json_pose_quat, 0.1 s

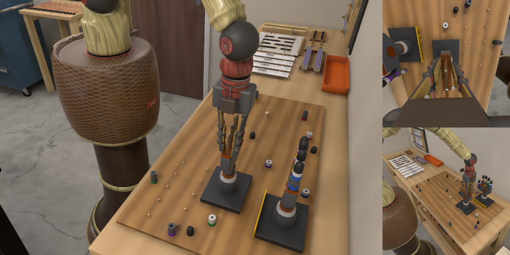R 597 -220 205, 0 0 -100, -100 -7 0, 23. Base. Camera 783 -794 693, -37 72 -58, 89 46 0
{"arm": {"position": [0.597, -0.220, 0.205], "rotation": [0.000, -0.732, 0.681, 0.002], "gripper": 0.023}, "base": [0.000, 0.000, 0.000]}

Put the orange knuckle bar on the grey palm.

{"arm": {"position": [0.597, -0.221, 0.203], "rotation": [0.000, -0.732, 0.681, 0.003], "gripper": 0.034}}
